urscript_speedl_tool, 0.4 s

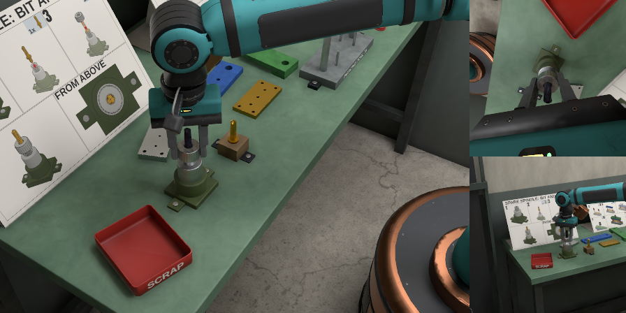R -76 677 700, 0 100 0, -99 0 -11, 37. Camera 779, 0 70 71, 100 0 0

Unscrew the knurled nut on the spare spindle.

speedl(in_tool([0.000, -0.001, 0.000, -0.02, -0.01, -1.71]), a=5)
rq_move(255)
